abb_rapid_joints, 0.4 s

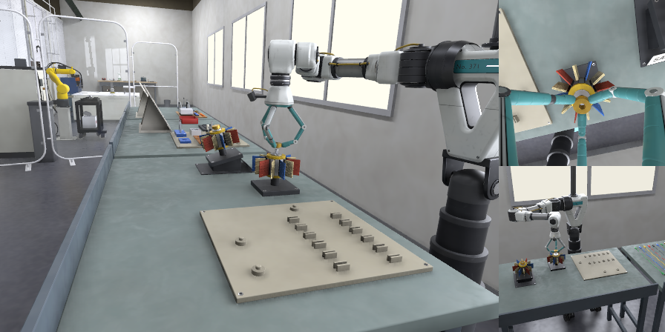R joints 91 77 -84 133 93 -93 -162, 433 -332 956, 0 0 -100, -78 -62 0, 25, tips 0 -18 167, 17 9 166, -16 10 167. Torso joints 339. Base. Camera 911 566 1179, -39 -89 -25, -92 39 4
MoveAbsJ [90.8,76.8,-83.9,133.3,92.5,-93.4,-161.9], vmax, fine, tool0;
g_MoveTo 24.7;
Set_thumb [0.0,-18.3,167.0];
Set_index [16.7,9.3,166.4];
Set_middle [-16.3,9.6,167.4];
Set_torso [339.1];
Set_base [0.0,0.0,0.0];

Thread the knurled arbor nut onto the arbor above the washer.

MoveAbsJ [90.8,77.1,-87.2,133.9,89.8,-91.0,-161.7], vmax, fine, tool0;
g_MoveTo 9.4;
Set_thumb [0.0,-14.7,165.5];
Set_index [12.4,6.7,164.4];
Set_middle [-11.3,6.6,165.1];
Set_torso [340.4];
Set_base [0.2,0.0,0.0];
